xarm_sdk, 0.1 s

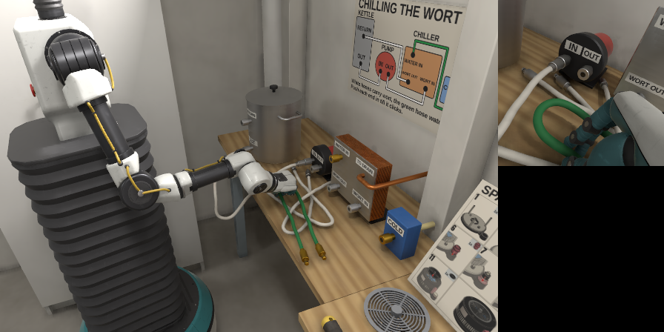R 509 -274 37, 22 36 -91, 97 0 23, 6, tips 18 30 126, 27 52 126, 8 50 126, -10 43 55, -22 42 51. Base. Camera -20 -1105 726, 38 77 -51, 88 -47 -5
arm.set_servo_cartesian([509.3, -273.6, 37.3, 165.5, -20.6, 95.2])
arm.set_gripper_position(49)
arm.move_thumb(18.1, 30.2, 126.2)
arm.move_index(26.7, 51.5, 126.0)
arm.move_middle(8.5, 50.0, 126.1)
arm.move_ring(-10.1, 42.9, 55.3)
arm.move_little(-21.9, 41.7, 50.6)
base.move(0.0, 0.0, 0.0)

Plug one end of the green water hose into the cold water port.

arm.set_servo_cartesian([509.1, -269.9, 33.7, 165.2, -19.3, 97.3])
arm.set_gripper_position(0)
arm.move_thumb(16.8, 56.3, 118.0)
arm.move_index(21.1, 38.6, 121.3)
arm.move_middle(5.2, 40.1, 120.7)
arm.move_ring(-10.7, 42.3, 55.8)
arm.move_little(-21.5, 41.4, 51.0)
